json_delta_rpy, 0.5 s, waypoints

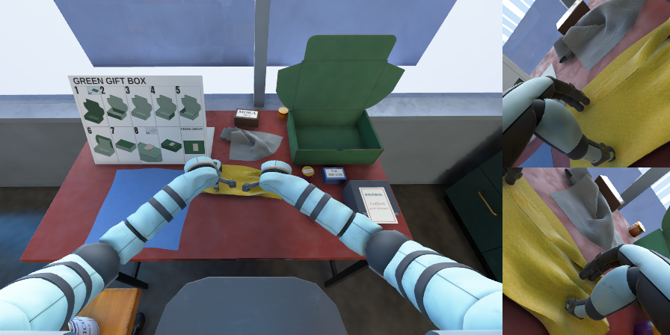R 493 -50 813, 0 0 -100, 100 0 0, 35, tips 13 20 104, 17 62 105, 4 72 105. L 505 114 814, 0 -1 -100, -100 0 0, 62, tips 13 -2 104, 18 -77 106, 4 -76 106. Base. Head 0 52. Camera 86 0 1464, 58 0 -81, 0 -100 0

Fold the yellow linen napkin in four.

{"right": {"position": {"x": 8.6, "y": 0.5, "z": -0.3}, "grip": 0.29, "thumb": {"thumb_x": -0.5, "thumb_y": 3.3, "thumb_z": -1.1}, "index": {"index_x": 0.0, "index_y": -7.0, "index_z": -1.0}, "middle": {"middle_x": 0.0, "middle_y": -11.4, "middle_z": 0.0}}, "left": {"position": {"x": 7.5, "y": -0.1, "z": -1.0}, "rotation": {"roll": 0.0, "pitch": 0.1, "yaw": 0.0}, "grip": 0.79, "thumb": {"thumb_x": 0.1, "thumb_y": -0.1, "thumb_z": 0.0}, "index": {"index_x": 0.1, "index_y": -0.5, "index_z": -0.5}, "middle": {"middle_x": 0.0, "middle_y": -1.9, "middle_z": -0.1}}, "base": {"forward": -0.2, "left": -0.2, "turn_left": 0.0}}
